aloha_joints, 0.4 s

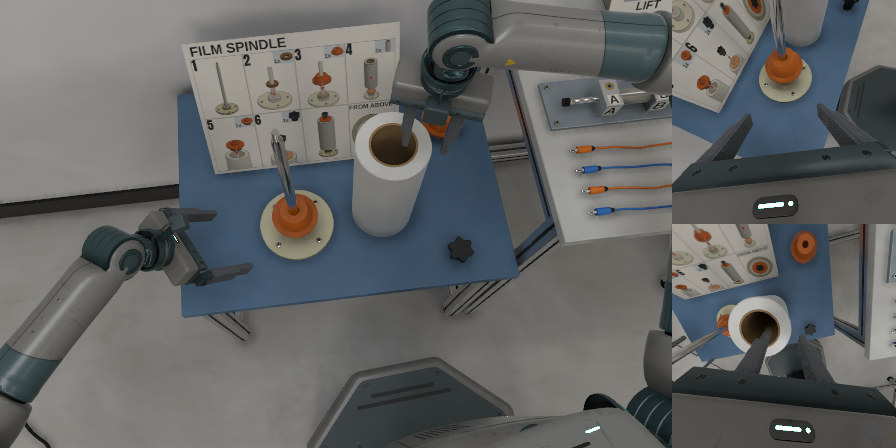R joints 111 21 -88 97 -69 97 -78, 559 -45 338, -1 0 -100, -42 -91 0, 52. L joints 74 78 -83 118 101 -53 -32, 529 326 119, 24 -52 -82, -91 -42 0, 121. Torso joints 505. Camera 180 165 1096, 33 -5 -94, -19 -98 -1
[1.293, 1.358, -1.445, 2.061, 1.755, -0.927, -0.551, 0.95, 1.936, 0.373, -1.539, 1.698, -1.209, 1.688, -1.353, 0.41, 0.505]

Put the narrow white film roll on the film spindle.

[1.294, 1.357, -1.445, 2.061, 1.754, -0.928, -0.550, 0.95, 1.911, 0.380, -1.549, 1.721, -1.236, 1.666, -1.343, 0.41, 0.505]
